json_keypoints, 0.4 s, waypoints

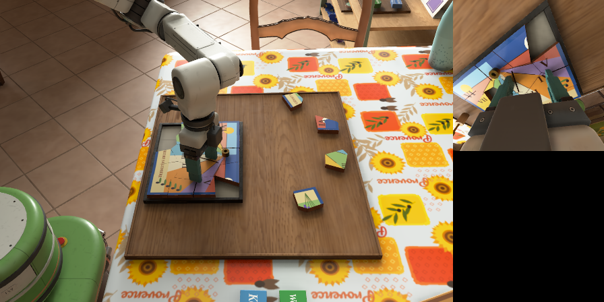R 626 -45 42, 0 0 -100, -39 -92 0, 69. Base. Camera 730 -780 759, -5 74 -68, 100 3 -4
{"arm": {"points": [625.9, -44.5, 162.0, 643.2, -3.9, 41.9, 608.5, -85.6, 42.0]}, "base": [0.0, 0.0, 0.000]}

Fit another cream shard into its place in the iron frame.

{"arm": {"points": [640.5, -42.6, 186.1, 656.3, -1.3, 66.0, 624.5, -84.2, 66.2]}}
